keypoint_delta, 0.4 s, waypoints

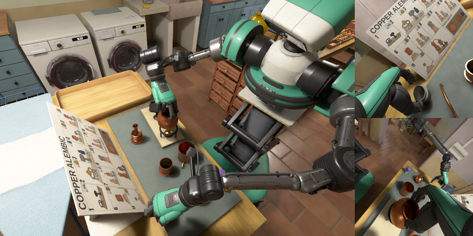R -12 523 521, -1 100 1, 50 1 -86, 51, tips 15 12 125, 24 78 126, 6 79 126, -10 43 56, -22 42 51. L -6 607 178, 0 100 1, 98 0 20, 54, tips 15 -12 125, 24 -81 125, 6 -81 125, -10 -40 66, -21 -39 59. Camera 694, 4 73 68, 100 -5 0

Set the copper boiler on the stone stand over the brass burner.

R505518498508500487496500513t501513499i499493499m500493498r500500500l501500501 L501500501503500501495500498t500500500i500499499m501500501r500501501l500500500
